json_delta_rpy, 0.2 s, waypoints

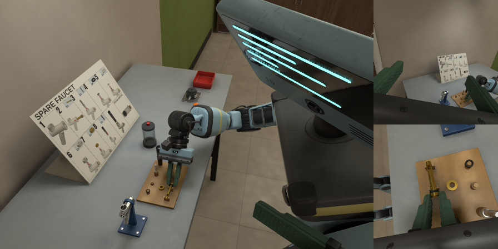R 440 -171 30, 7 56 -82, 99 -12 0, 14. L 284 326 537, 80 -60 -7, -60 -79 -14, 110. Base. Camera 309 472 795, 10 -78 -62, -99 -14 1

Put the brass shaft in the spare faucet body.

{"right": {"position": {"x": 0.0, "y": 0.1, "z": 11.7}, "grip": 0.07}, "base": {"forward": 0.0, "left": -0.1, "turn_left": 0.0}}
